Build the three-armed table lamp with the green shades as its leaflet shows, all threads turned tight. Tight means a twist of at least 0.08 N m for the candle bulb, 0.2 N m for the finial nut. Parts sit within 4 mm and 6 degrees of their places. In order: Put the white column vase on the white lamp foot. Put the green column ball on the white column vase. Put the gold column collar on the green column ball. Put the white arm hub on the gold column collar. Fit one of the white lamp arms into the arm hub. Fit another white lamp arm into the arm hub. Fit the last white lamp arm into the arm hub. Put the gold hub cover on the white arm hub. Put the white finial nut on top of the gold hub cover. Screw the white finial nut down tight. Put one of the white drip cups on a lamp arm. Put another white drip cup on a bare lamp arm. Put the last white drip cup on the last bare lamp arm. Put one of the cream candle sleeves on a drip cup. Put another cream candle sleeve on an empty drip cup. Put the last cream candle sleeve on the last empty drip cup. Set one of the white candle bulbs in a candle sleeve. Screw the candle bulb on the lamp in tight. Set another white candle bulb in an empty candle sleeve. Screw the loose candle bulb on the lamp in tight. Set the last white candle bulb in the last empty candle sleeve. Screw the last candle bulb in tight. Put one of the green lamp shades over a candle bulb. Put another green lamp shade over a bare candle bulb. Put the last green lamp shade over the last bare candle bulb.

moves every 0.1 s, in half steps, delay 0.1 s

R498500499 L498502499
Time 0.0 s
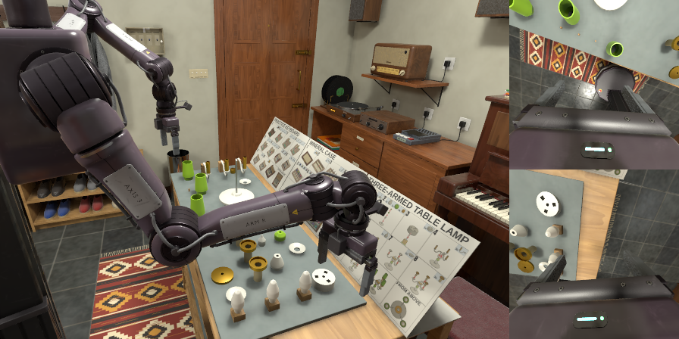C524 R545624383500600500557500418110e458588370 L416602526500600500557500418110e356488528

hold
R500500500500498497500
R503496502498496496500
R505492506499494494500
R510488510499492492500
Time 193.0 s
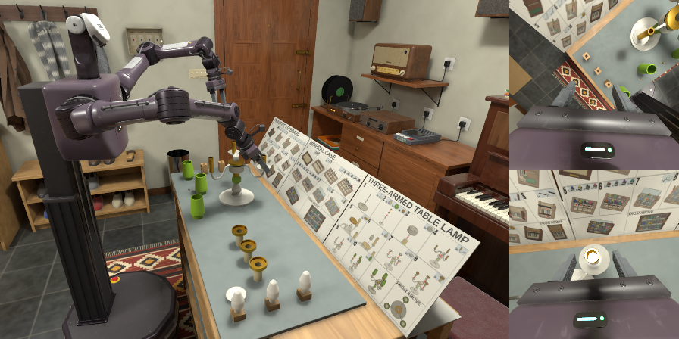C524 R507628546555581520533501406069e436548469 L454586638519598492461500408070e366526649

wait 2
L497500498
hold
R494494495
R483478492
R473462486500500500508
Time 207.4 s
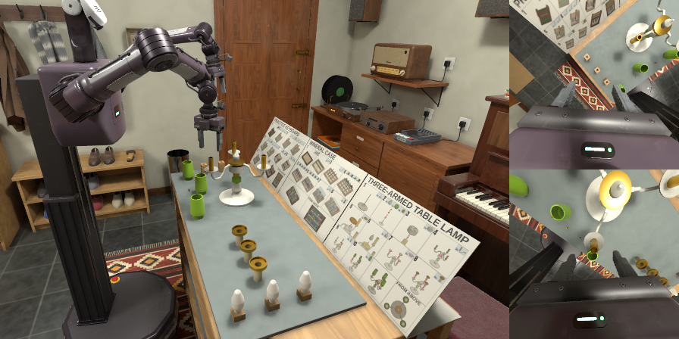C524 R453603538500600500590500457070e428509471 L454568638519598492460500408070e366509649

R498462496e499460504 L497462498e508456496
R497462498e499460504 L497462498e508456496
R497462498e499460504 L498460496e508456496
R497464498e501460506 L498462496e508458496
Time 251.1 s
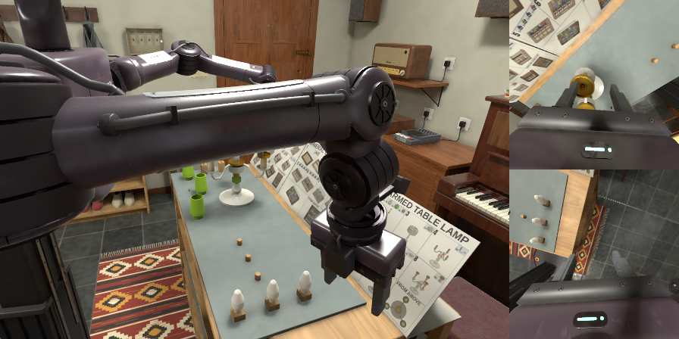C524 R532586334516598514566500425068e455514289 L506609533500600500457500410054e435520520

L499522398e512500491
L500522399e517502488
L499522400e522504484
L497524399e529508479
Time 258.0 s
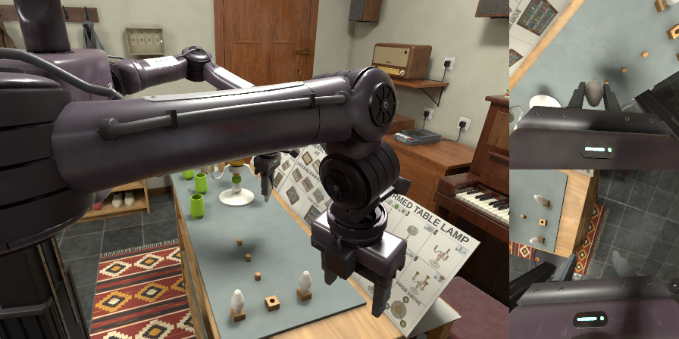C524 R532586334516598514566500425068e455514289 L507619485501600500457500410033e444522514

L495462598
L495462598
L495464598
L495464598e484480508
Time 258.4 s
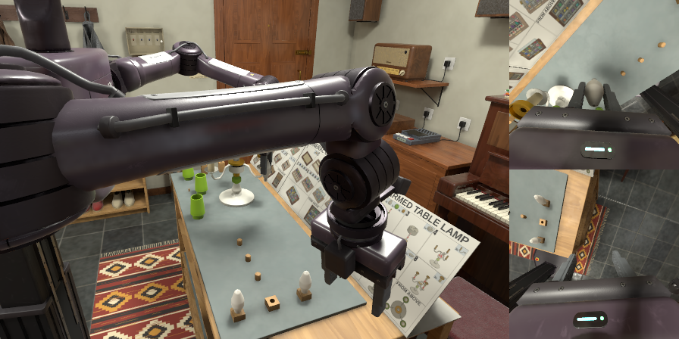C524 R532586334516598514566500425068e455514289 L506611507500600500457500410033e436519520

L495464598e490480503
L497464599e494486501
L496466596e504488495
L496470593
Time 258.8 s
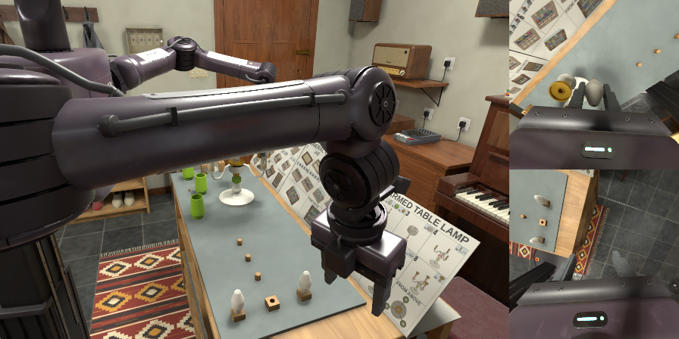C524 R532586334516598514566500425068e456514289 L506603528500600500457500410033e434516521

L495474588
L496484570
L496496550
L496512525
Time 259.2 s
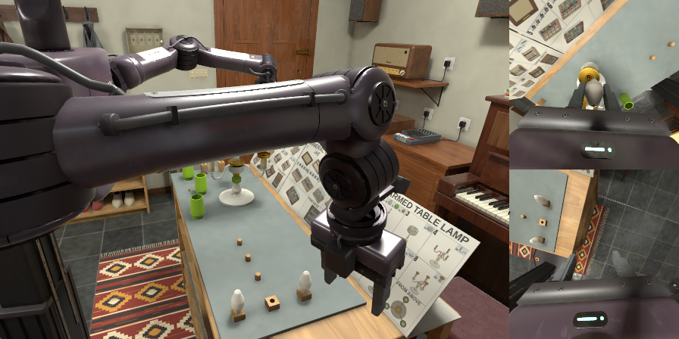C524 R532586334516598514566500425068e456514289 L506599545500600500457500410033e436516519

L498520506
L497516498
hold
hold
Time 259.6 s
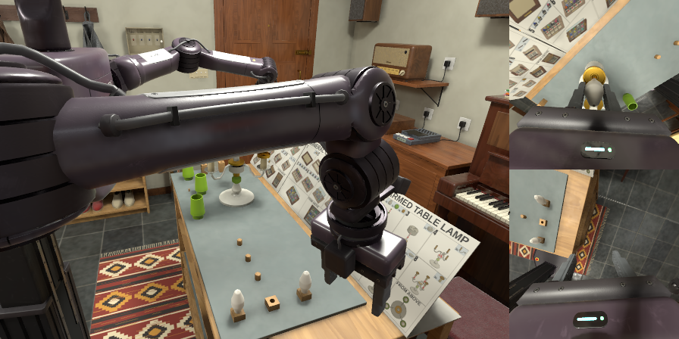C524 R532586334516598514566500425068e455514289 L506602545500600500457500410033e437517519

L496500499
hold
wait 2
L496502495
hold
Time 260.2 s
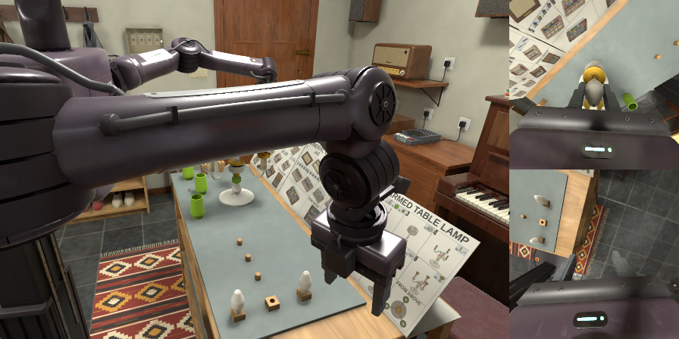C524 R532586334516598514566500425068e455514289 L506602545500600500457500410033e437517519

hold
L496500499
hold
L496500499502500501500
L498502499
L498504499503500502500
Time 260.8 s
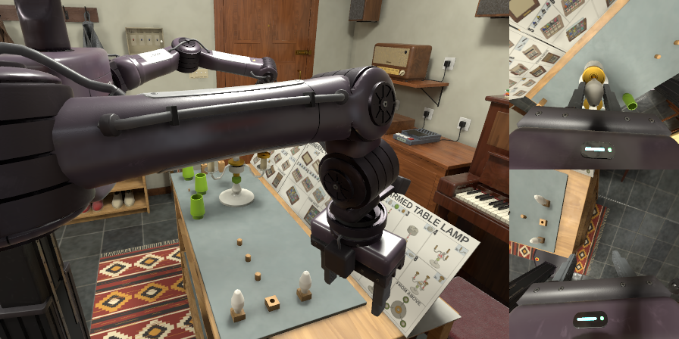C524 R532586334516598514566500425068e455514289 L506602545500600501457501410033e437517519

L498504499
L498506499500500503500
L498508499
L498508499
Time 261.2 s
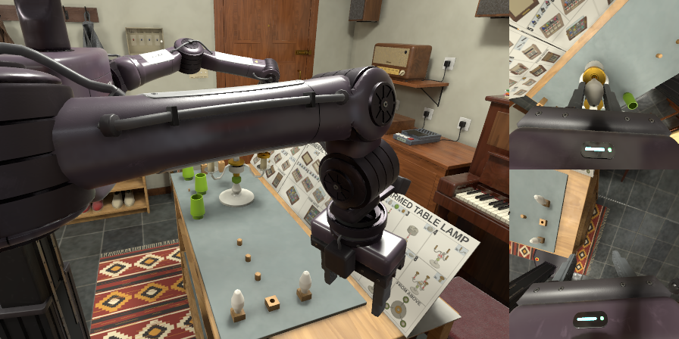C524 R532586334516598514566500425068e455514289 L506603545498600502457501410033e440518517

L496508499
L496508499
L494508498
L495510496
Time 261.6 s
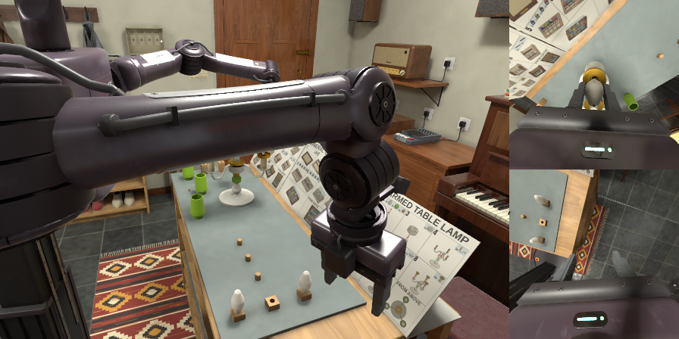C524 R532586334516598514566500425068e455514289 L506605545498600502457501410033e440519517

L496510499
L496510499
L496512499
L494512501
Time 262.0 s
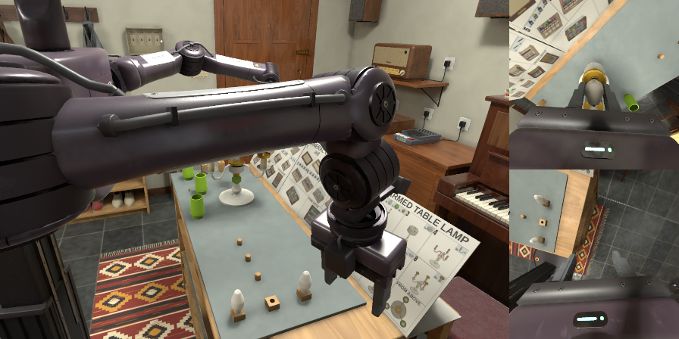C524 R532586334516598514566500425068e455514289 L506607545498600502457501410033e440520517

hold
hold
hold
L496506499
L496506499502506501500
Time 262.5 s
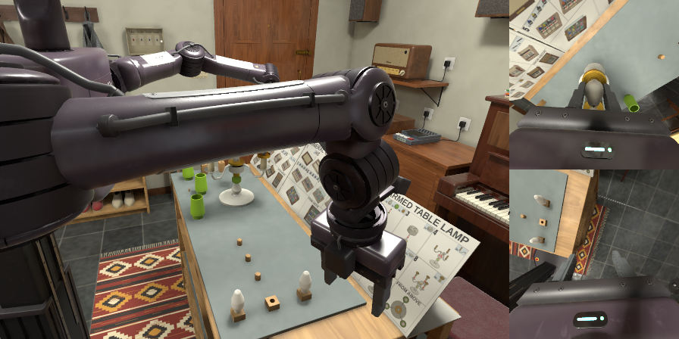C524 R532586334516598514566500425068e456514289 L506607545498600502457501410033e440520517

L496506499502542501500
L494506501499580502500
L493506499498596503500
L493506499499598504500
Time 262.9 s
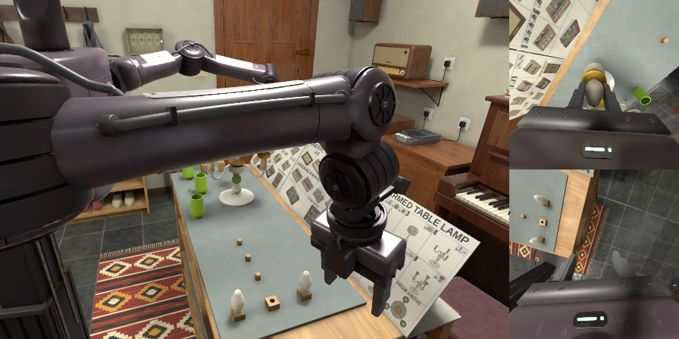C524 R532586334516598514566500425068e456514289 L506607545499600502425500434033e439518517

L493506499499600504500e513502490
L493506499498600506500
L493506499498600506500e513504490
L493504499498600506500
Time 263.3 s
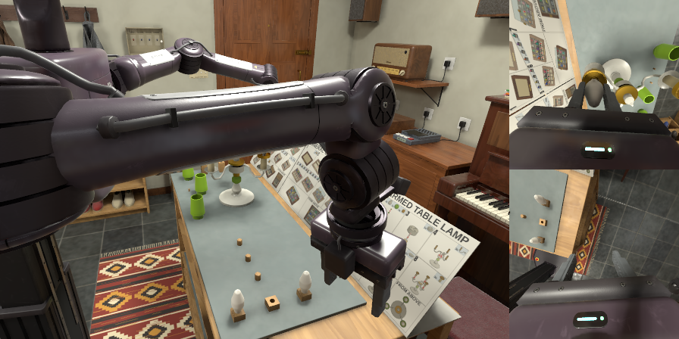C524 R532586334516598514566500425068e456514289 L506607545499600503400499503033e439518517

L493504499498600506500e517506488
L493504499498600506500
L493504499499598504500e516506489
L493504499499598504500
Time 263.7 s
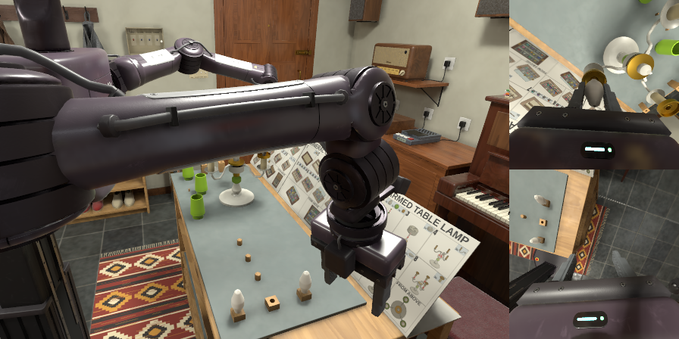C524 R532586334516598514566500425068e456514289 L506607545499600502430498571033e439518517

L494504501499600504500e514500488
L494504501499600504500e517506488
L494504501499598504500
L496504499499598504500e513504490
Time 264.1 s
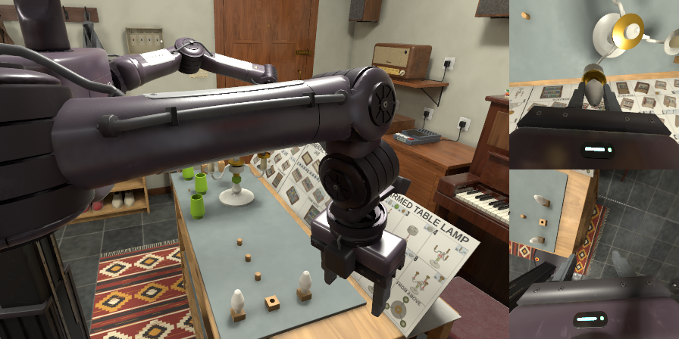C524 R532586334516598514566500425068e456514289 L506607545498600502499498600033e440518517

L496504499500598503500
L496504499498598503500e509500492
L496504499498600503500
L496504499498592503510e513502490
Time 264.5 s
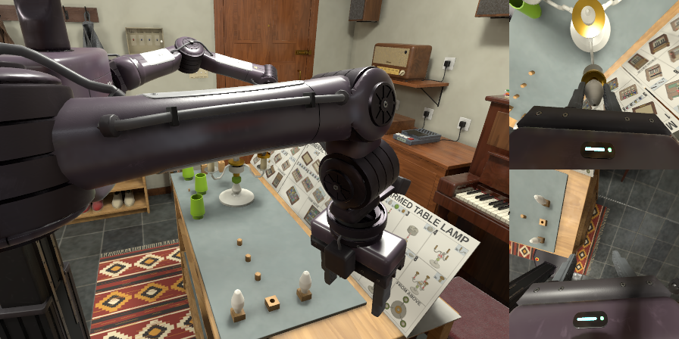C524 R532586334516598514566500425068e456514289 L506607546499600503567499574033e439517517

L496502499498556503500
L494502498498520503500
hold
hold
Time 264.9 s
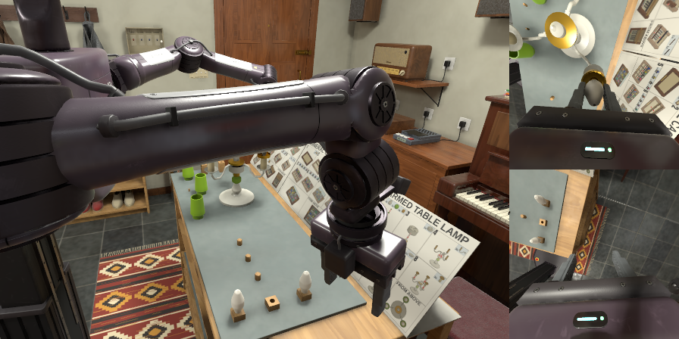C524 R532586334516598514566500425068e456514289 L506607546499600502589500546040e439517517

L496502499
L496500499502492501500
L497500498501454498500
L497500498502414497500
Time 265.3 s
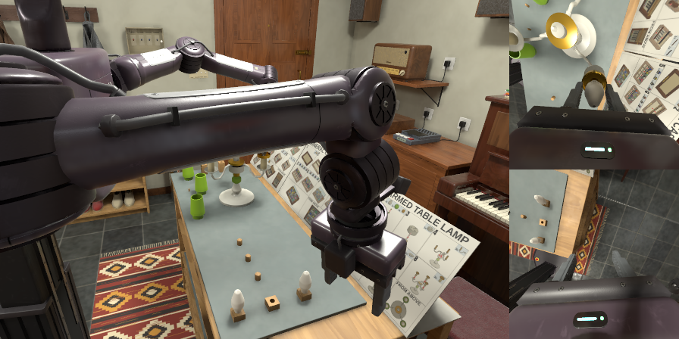C524 R532586334516598514566500425068e455514289 L506607546498600502585501552043e440518517

L494502498501398498500
L496502499501394498500
L496502499502394497500
L497500498502394497500
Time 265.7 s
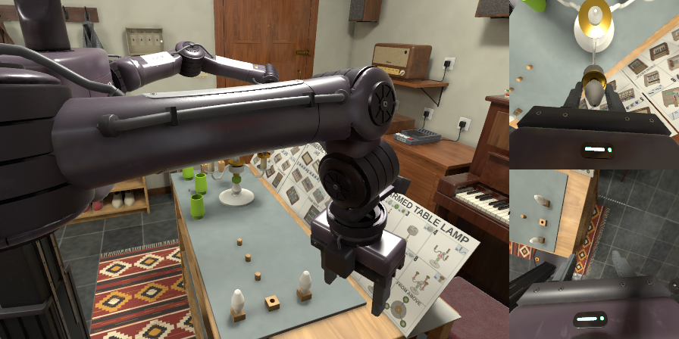C524 R532586334516598514566500425068e455514289 L506608546498600502524499597043e439522518

L497500498502394497500
L497502498504394498500e512506491
L495502496503394500500
L497500498502396497500e509500492
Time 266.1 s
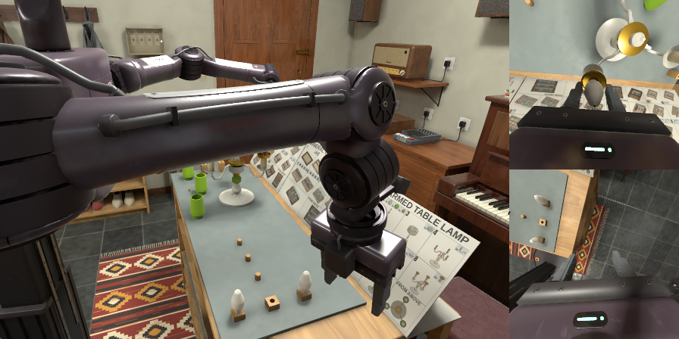C524 R532586334516598514566500425068e455514289 L506608545497600502446497584043e440524518

L497502498502394497500
L497500498502394497500e512502491
L496500499502394497500e513496490
L496502499502394497500
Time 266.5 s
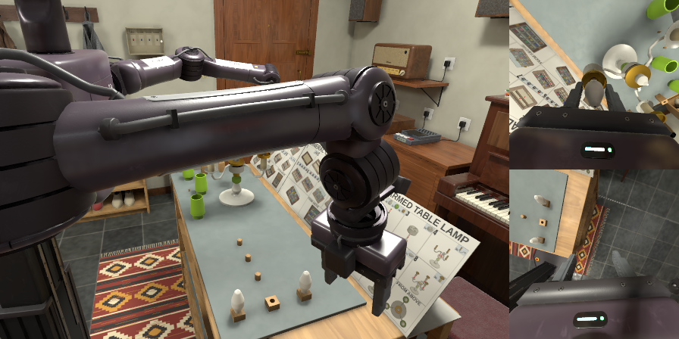C524 R532586334516598514566500425068e455514289 L506607545498600502402497519043e439523518

L497502498502396497500e509502492
L496500499502394497500
L498500499502394497500e513498490
L496502499501394498500
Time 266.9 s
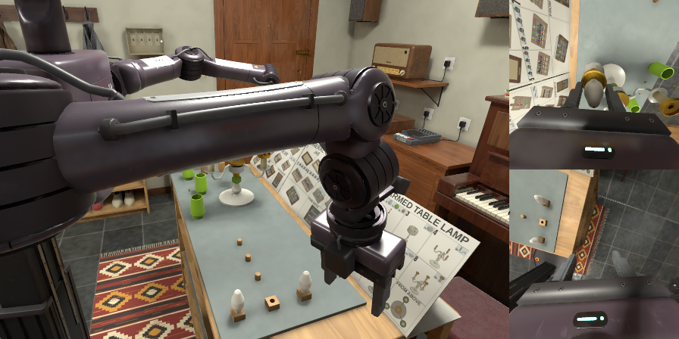C524 R532586334516598514566500425068e455515289 L506607545498600502419500442043e439524518

L496500499501394498500e513500490
L496502499501402498500
L497500498501440498500
L494502498502480501500
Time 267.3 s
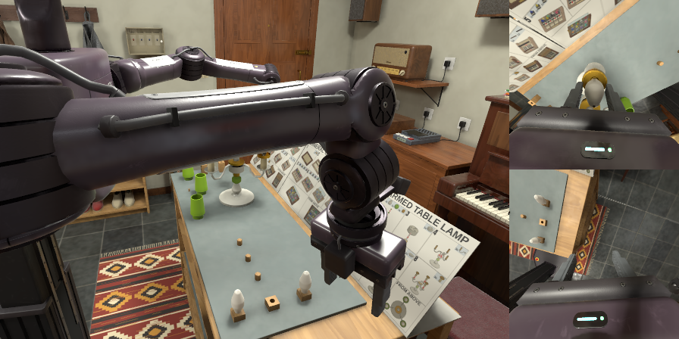C524 R532586334516598514566500425068e455514289 L506607546498600502479501402043e440524518

hold
L497500498500500500460
L497502498501500498460
L497502498501500498460
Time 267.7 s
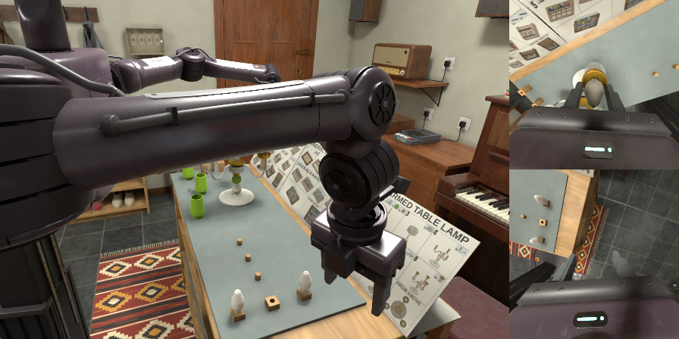C524 R532586334516598514566500425068e455514289 L506608545497600502484502401043e440524518

L496500499
L496500499500500500461
hold
hold
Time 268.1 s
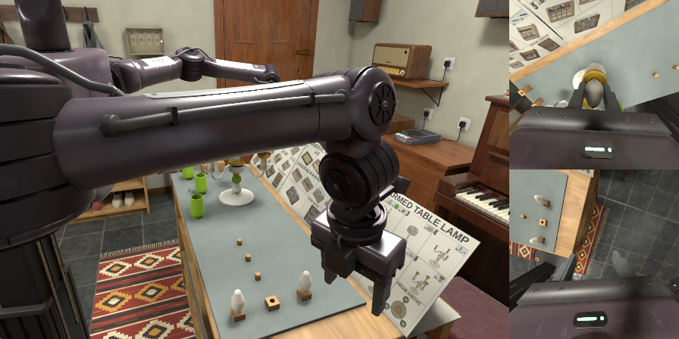C524 R532586334516598514566500425068e455514289 L506608545498600503483502401033e440524518

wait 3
L496502499
L496504499500508500500
L496504499499544502500
L494504498498584503500
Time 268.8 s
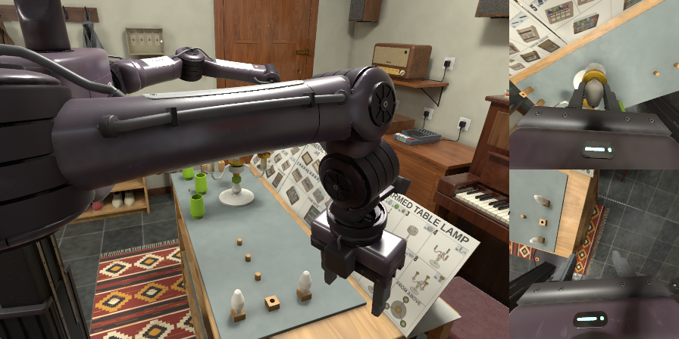C524 R532586334516598514566500425068e455514289 L506608546498600503469502405033e440524518

L494504498498602503500e511484489
L494504498496604502500
L494502498496604505500
L494502498496604505500
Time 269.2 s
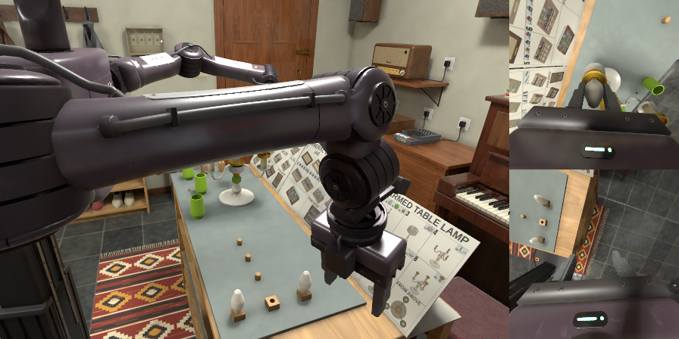C524 R532586334516598514566500425068e456514289 L506608545499600503411500455033e439521518

L494502498496604505500
L494502498498604506500
L494502498498604506500
L493502499498604506500e518504486
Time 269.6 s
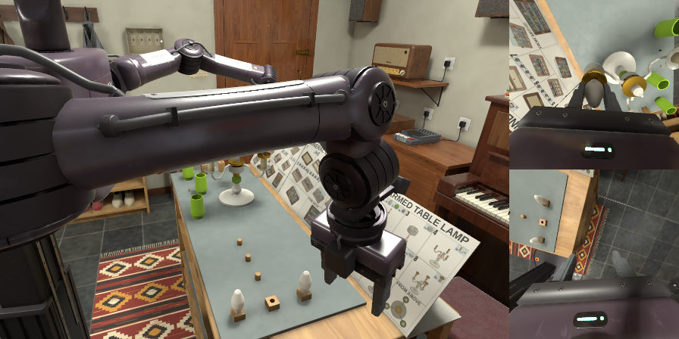C524 R532586334516598514566500425068e456514289 L506608545499600502405499532033e439518517

L493502499499604504500
L493502499501604506500e513502490
L493502499501604506500e517506488
L493502499499604504500
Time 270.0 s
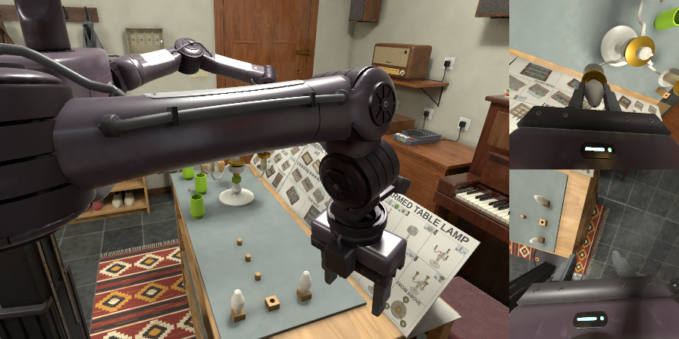C524 R532586334516598514566500425068e455514289 L506608545499600502457498590033e439518517

L494502498499604504500e513504490
L496502499499604504500
L496502499499604504500e513504490
L496502499498604503500e512506491
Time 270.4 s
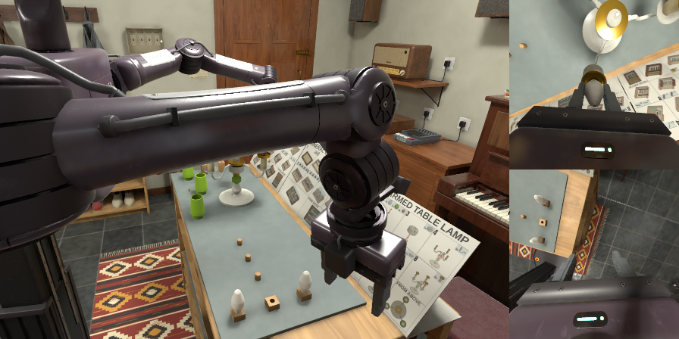C524 R532586334516598514566500425068e455514289 L506608546498600503535498594033e439518517

L496500499498604503500
L496500499498598503510
L496500499498560503500
L494500498498520503500
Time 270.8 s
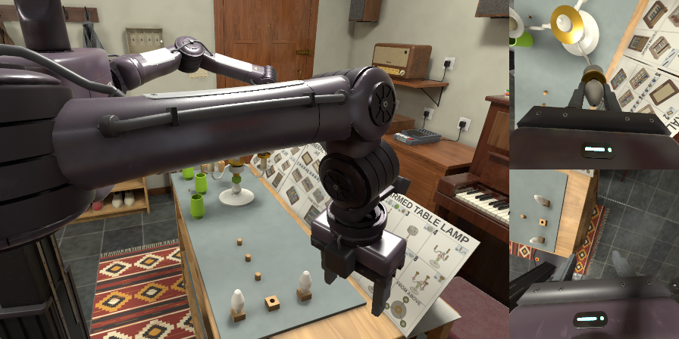C524 R532586334516598514566500425068e455514289 L506608546499600503585499553033e439516517

hold
hold
hold
L496502499502492501500
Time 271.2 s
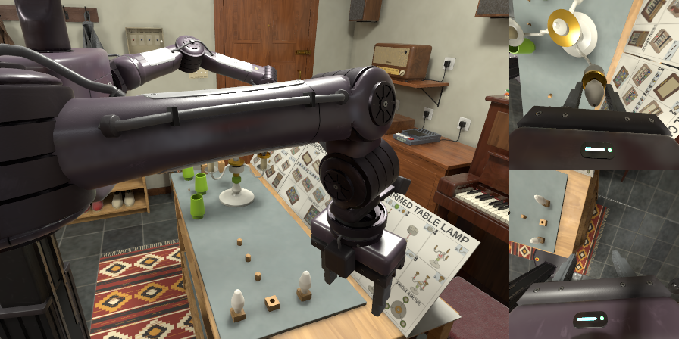C524 R532586334516598514566500425068e455514289 L506608546498600502586501552043e440516516

L496502499503456500500
L497502498501416498500
L496502499502396497500
L496502499502394497500
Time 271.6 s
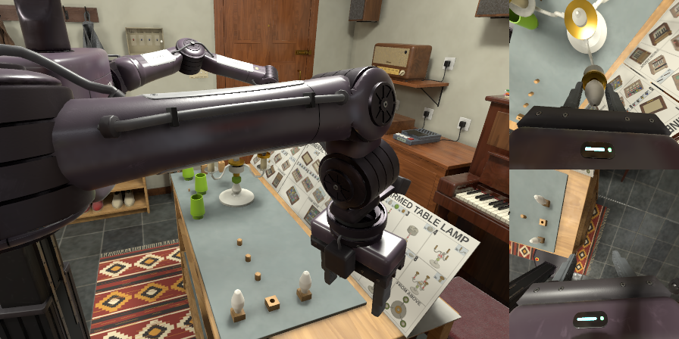C524 R532586334516598514566500425068e455514289 L506608546498600503547499589043e440519517

L496500499502394497500
L496500499502394497500
L495500496502394497500
L495500496502394497500
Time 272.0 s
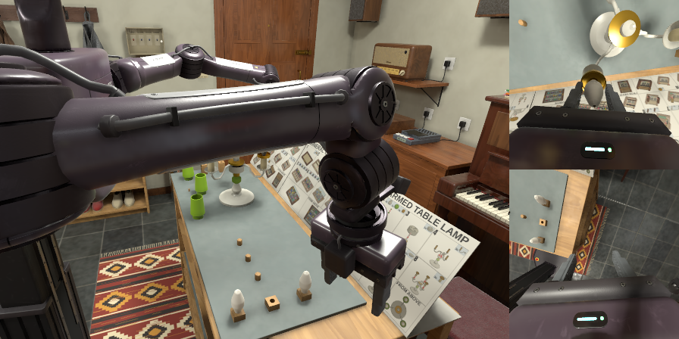C524 R532586334516598514566500425068e455514289 L506608546498600502467497594043e439523518

L497502498502394497500e512508491
L498502499502394497500e513500490
L497500498502394497500
L497500498502394497500e509498492
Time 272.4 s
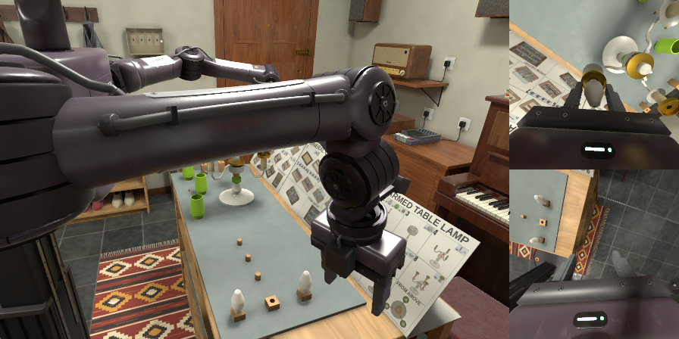C524 R532586334516598514566500425068e455514289 L506608545498600502409497541043e439524518

L496502499501394498500
L497500498501394498500e513498490
L497502498502394497500
L498500499502394497500e513502490
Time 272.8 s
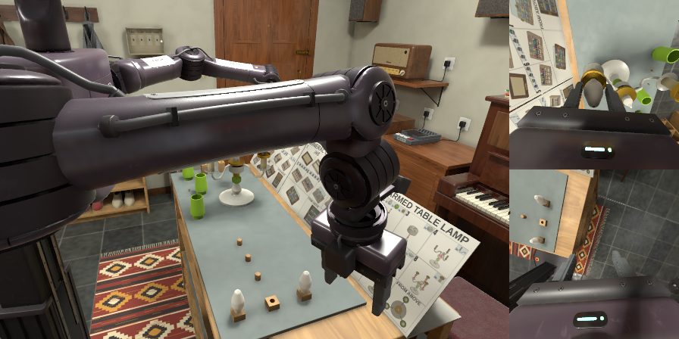C524 R532586334516598514566500425068e456514289 L506608545498600502408499462043e439524518

L496502499501394498500
L497500498502394497500e509498492
L494502498504392498500
L496500499502400497500e509498492
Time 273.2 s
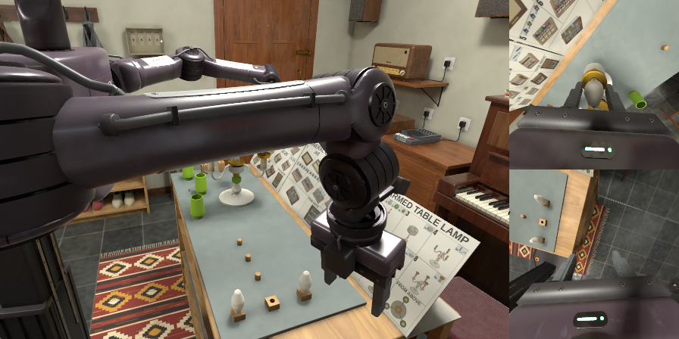C524 R532586334516598514566500425068e455514289 L506608545498600503465502406043e439524518

L496502499501438498500
L497500498500480500500
hold
L497500498500500500460
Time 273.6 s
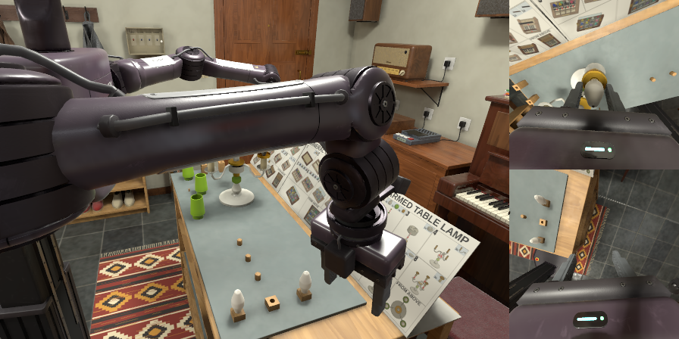C524 R532586334516598514566500425068e455514289 L506608546498600502492502400043e440524518

L496500499500500500460
L496500499500500500460
hold
L497502498500502500461
hold
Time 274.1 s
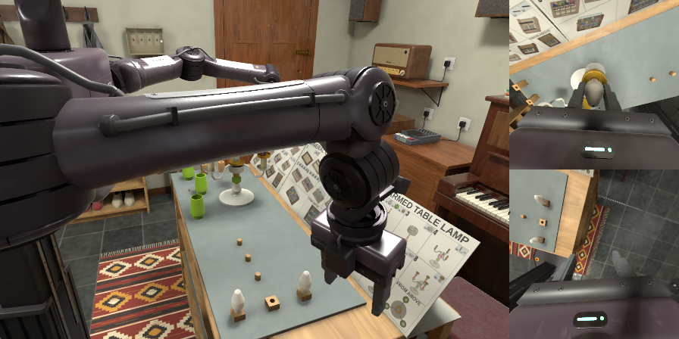C524 R532586334516598514566500425068e455514289 L506608546497600502492502400033e440524517

hold
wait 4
L496504499
L497506498500506500500
L497506498500544500500
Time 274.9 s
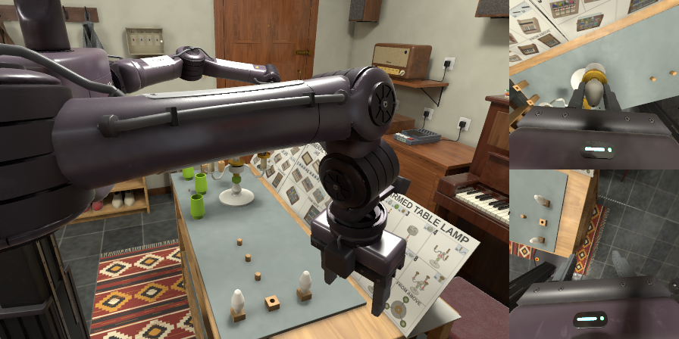C524 R532586334516598514566500425068e456514289 L506608546497600502489502401033e440524517

L497506498497586500500
L494506498496604502500
L495506496498608503500
L494504498496608505500
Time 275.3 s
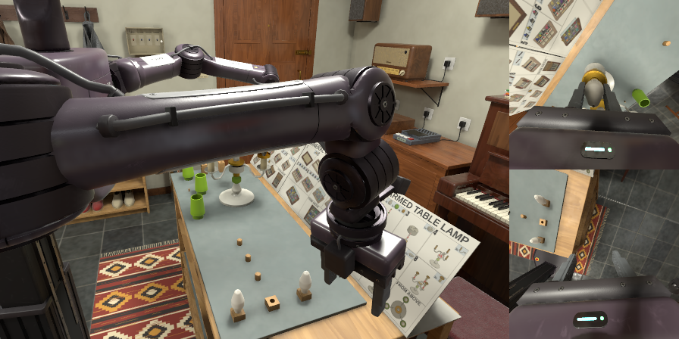C524 R532586334516598514566500425068e456514289 L506608546499600503426501432033e439521518

L494504498496608505500e514482485
L494504498496608505500
L494504498498608506500e515496487
L492504497498606506500
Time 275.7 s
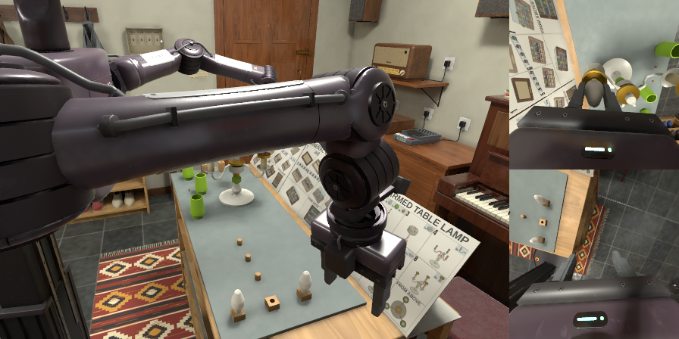C524 R532586334516598514566500425068e456514289 L506608545499600503400499508033e439518517

L492502497498606506500e517506488
L493502499498606506500e517508488
L493502499498606506500
L493502499501606506500e513504490
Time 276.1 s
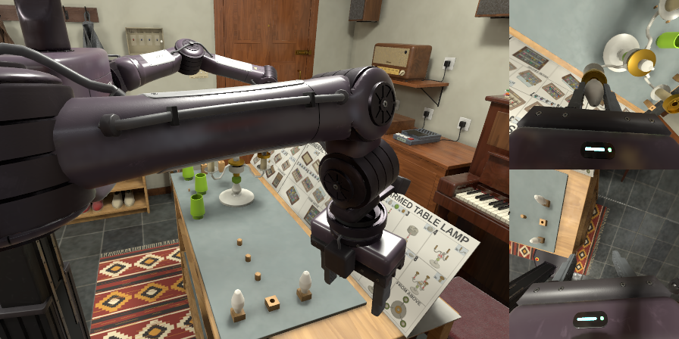C524 R532586334516598514566500425068e456514289 L506608545499600501437498578033e439518517

L493502499501606506500
L493502499499606504500e513502490
L494502501500608503500e511506493
L494502501499608504500
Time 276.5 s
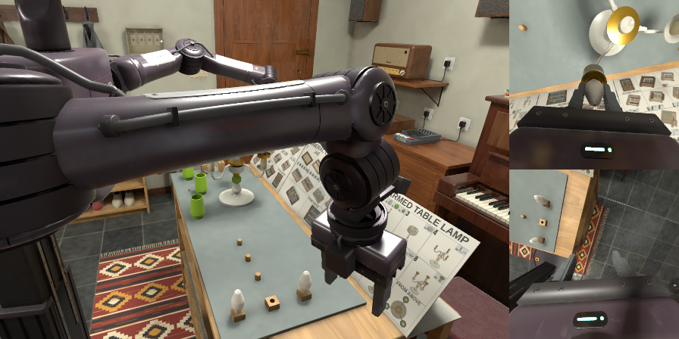C524 R532586334516598514566500425068e455514289 L506608545498600502515498599033e439519517

L494502501498606503500e513502490
L494502501498606503500e512504491
L494502501498598503510
L494502501498560503500
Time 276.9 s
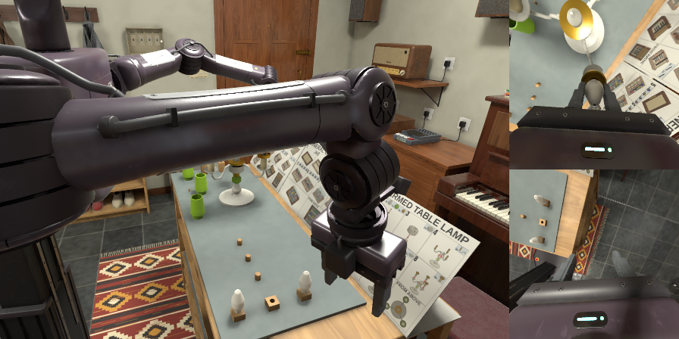C524 R532586334516598514566500425068e455514289 L506608546499600503581499559033e439518517

L493502499498520503500
hold
hold
L497500498499500502500
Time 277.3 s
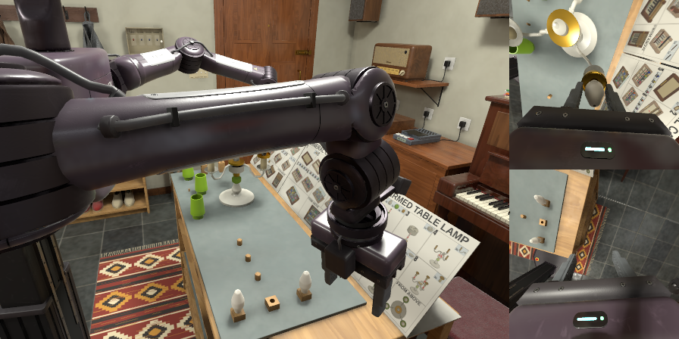C524 R532586334516598514566500425068e456514289 L506609546498600502586500552043e439517517

L497500498500494500500
L497500498501456498500
L495502496501414498500
L494502498501396498500
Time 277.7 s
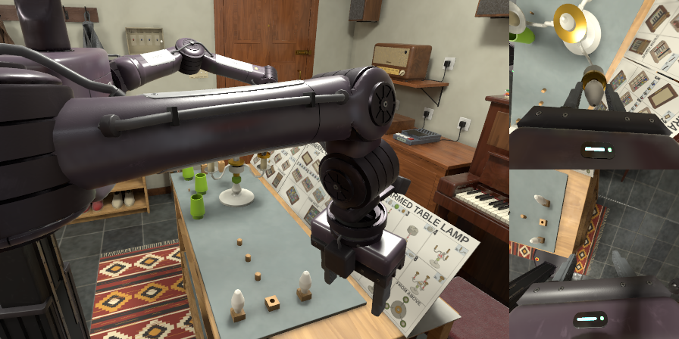C524 R532586334516598514566500425068e455514289 L506608545498600502564500577043e440519517

L496502499504394498500
L496502499504394498500
L497500498502394497500
L497500498502394497500
